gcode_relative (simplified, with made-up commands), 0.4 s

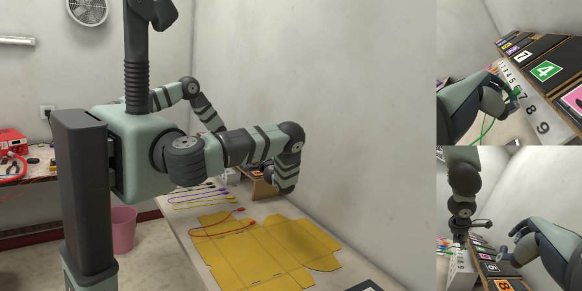R 562 -3 216, 24 83 -50, 54 31 78, 13, tips 14 21 91, 14 58 91, 5 36 62, -8 34 56. L 609 228 102, 38 -4 -93, -25 -97 -6, 0, tips 17 -31 91, 15 -51 92, 6 -38 53, -8 -36 47. Base. Camera -311 -718 647, 65 68 -33, 74 -67 8

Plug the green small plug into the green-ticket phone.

T2 G91 G1 X12.5 Y-3.1 Z-30.4 A0.0 B2.1 C-5.6 S0.0
